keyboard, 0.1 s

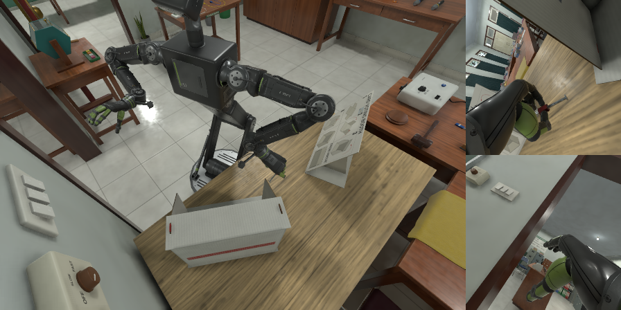R -574 643 641, -39 47 -79, -22 -88 -42, 96, tips 15 -12 123, 21 104 125, 4 106 125, -13 107 122, -28 105 102. L 173 858 521, 34 92 19, -68 10 73, 4, tips 17 -32 106, 19 -58 108, 6 -45 66, -10 -42 59, -21 -40 54. Base. Camera 939, -4 80 59, 100 5 0

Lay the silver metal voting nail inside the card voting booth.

L> a23 f6 s3 x3
